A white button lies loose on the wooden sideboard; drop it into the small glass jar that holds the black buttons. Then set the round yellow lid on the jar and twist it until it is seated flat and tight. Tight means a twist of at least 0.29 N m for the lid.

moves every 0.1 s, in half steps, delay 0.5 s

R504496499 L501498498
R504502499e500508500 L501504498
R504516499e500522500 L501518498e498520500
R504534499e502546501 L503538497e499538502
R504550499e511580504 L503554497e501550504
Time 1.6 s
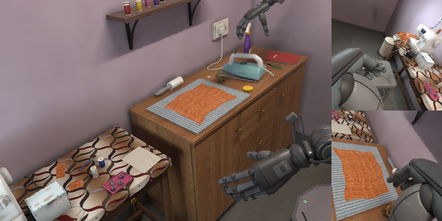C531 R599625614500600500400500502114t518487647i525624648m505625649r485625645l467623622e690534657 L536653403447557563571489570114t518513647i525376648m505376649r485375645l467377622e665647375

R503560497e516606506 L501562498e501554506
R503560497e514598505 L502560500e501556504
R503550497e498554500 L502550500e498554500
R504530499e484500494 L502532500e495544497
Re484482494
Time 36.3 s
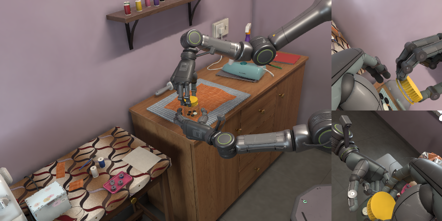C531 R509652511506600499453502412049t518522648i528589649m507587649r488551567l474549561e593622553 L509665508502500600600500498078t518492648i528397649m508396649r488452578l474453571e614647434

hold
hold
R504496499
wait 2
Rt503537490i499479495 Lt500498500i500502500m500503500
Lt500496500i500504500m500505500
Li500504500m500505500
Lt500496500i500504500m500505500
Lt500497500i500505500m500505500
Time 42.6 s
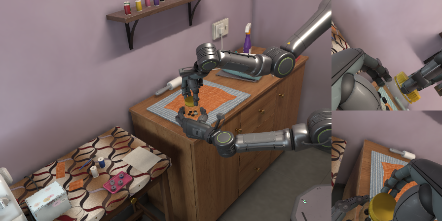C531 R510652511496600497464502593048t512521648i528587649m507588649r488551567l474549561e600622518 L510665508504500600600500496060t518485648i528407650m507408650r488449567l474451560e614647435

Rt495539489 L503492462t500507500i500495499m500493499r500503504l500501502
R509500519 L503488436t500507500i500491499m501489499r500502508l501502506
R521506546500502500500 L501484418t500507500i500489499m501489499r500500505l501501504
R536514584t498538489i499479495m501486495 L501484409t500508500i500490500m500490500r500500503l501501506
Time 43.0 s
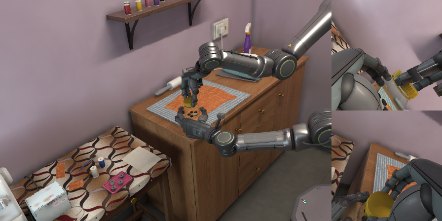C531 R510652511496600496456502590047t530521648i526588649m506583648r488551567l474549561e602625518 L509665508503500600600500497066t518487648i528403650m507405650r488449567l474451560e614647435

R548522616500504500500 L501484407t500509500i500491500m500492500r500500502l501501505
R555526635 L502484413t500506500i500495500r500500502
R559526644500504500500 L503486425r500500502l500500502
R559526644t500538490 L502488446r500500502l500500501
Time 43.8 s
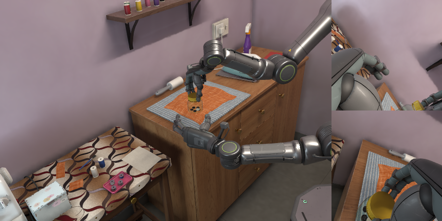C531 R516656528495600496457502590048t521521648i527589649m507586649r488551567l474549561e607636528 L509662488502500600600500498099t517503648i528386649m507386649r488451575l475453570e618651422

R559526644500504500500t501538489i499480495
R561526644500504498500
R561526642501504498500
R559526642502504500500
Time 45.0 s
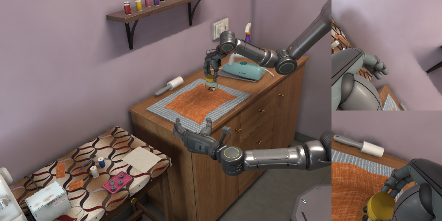C531 R543671601496600497463502593048t517521648i529588649m507587649r488551567l474549561e634653588 L509661481502500600600500498100t517504648i528385649m508386649r488452579l475453571e618651417

R556526633
R550532614502504500500
R540538589
R526544556 L501498498
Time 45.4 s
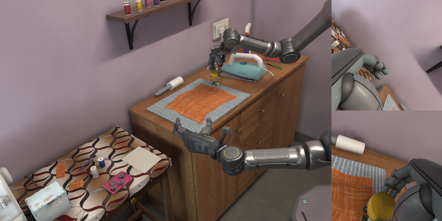C531 R552676625496600496465502594048t517521648i529588649m507587649r488551567l474549561e647648609 L509661481502500600600500498100t517504648i528385649m508386649r488452579l475453571e618651417

R513544530
R506534509
hold
hold
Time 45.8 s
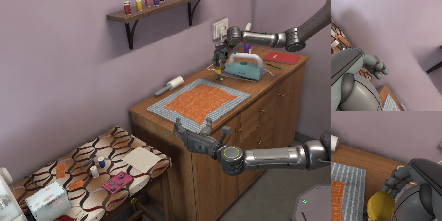C531 R561682648496600496467502594048t517521648i529588649m507587649r488551567l474549561e659640625 L509661481502500600600500498100t517504648i528385649m508386649r488452579l475453571e618651417

hold
R502500500
Rt505538489
hold
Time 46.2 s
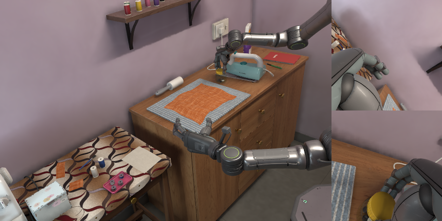C531 R564689655496600497467502595048t517521648i529588649m507587649r488551567l474549561e662640626 L509661481502500600600500498100t517504648i528385649m508386649r488452579l475453571e618651417

hold
L501498498
L500498498
hold
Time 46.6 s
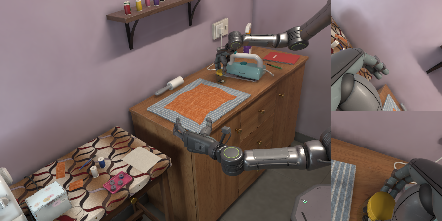C531 R564690655496600497468501595048t517521648i529588649m507587649r488551567l474549561e662640625 L509661481502500600600500498100t517504648i528385649m508386649r488452579l475453571e618651417

hold
hold
Rt502529493i498485497m500488496
R502498500t501510499i499495499m500496499
Rt500499500i500501500m500501500
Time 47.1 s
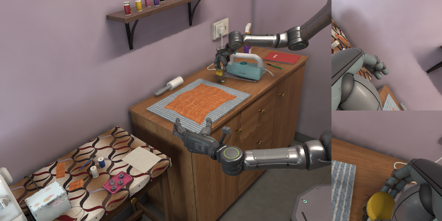C531 R564690655496600497467501595048t518521648i529588649m507587649r488551567l474549561e662640625 L509661481502500600600500498100t517504648i528385649m508386649r488452579l475453571e617651417

hold
Ri500501500m500501500
Rt500501500i500501500m500501500
Rt500498500i500503500m500503500
R504492499t500494499i500507500m500506500r500499502l500499502
R504472499t500492499i500510500m500509500r500499505l500499504
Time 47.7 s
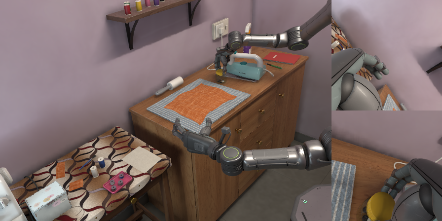C531 R564690655496600497468501595052t518519648i529589649m507588649r488551567l474549561e662640625 L509661481502500600600500498100t517504648i528385649m508386649r488452579l475453571e617651417

R505444497500500502500t500492499i499511500m500511500r500496506l501497505 L503498497
R515418494t500493500i499510500m500510500r500498507l501498506
R528402489r500500505l501500504
R544398485i500502500r500501504l500501504
R555400481i500499500l501500502
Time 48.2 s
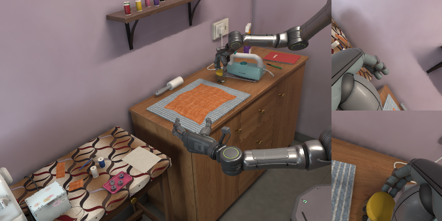C531 R564690656496600497468502595061t518515648i529595649m508593649r488550568l474549562e662640626 L509661481502500600600500498100t517504648i528385649m508386649r488452579l475453571e617651417

R555416481r500500502l500500502
R547434483t500501500r500499502
R530458489l500500501
R517478494498500499500
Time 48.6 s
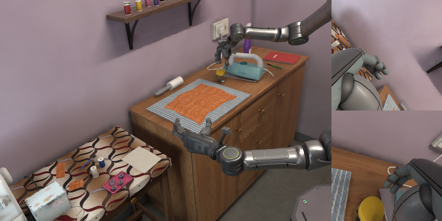C531 R566677655495600497468501595081t518506648i528606649m508604649r488548576l474547568e664635631 L509661481502500600600500498100t517504648i528385649m508386649r488452579l475453571e617651417

hold
R503496497
hold
hold
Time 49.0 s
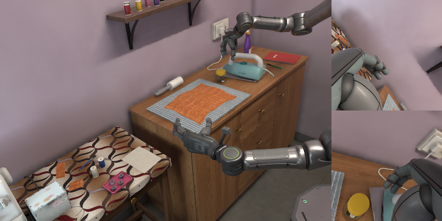C531 R575664652495600498468501595080t518506648i528605649m508604649r488548578l474547570e671626639 L509661481502500600600500498100t517504648i528385649m508386649r488452579l475453571e617651417

hold
hold
R501496498
hold
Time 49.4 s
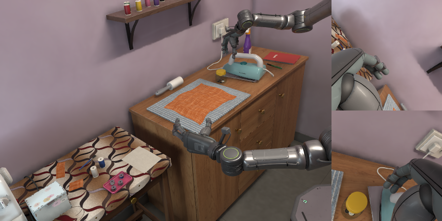C531 R576663652495600497468502595080t518507648i528605649m508604649r488547579l474547571e672623641 L509661481502500600600500498100t517504648i528385649m508386649r488452579l475453571e617651417

hold
hold
hold
hold
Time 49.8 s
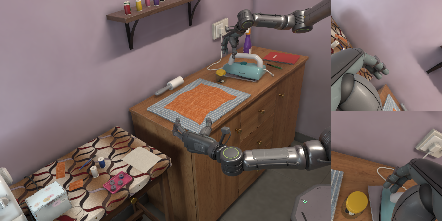C531 R576662652495600496468502595080t518507648i528605649m508604649r488547579l474547571e672623641 L509661481502500600600500498100t517504648i528385649m508386649r488452579l475453571e617651417

hold
hold
hold
hold
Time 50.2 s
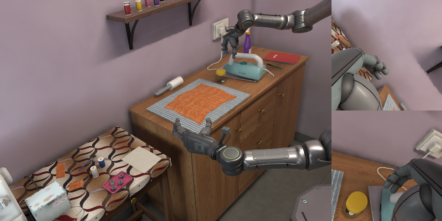C531 R576662652495600496468502595080t518507648i528605649m508604649r488547579l474547571e672623641 L509661481502500600600500498100t517504648i528385649m508386649r488452579l475453571e617651417

done
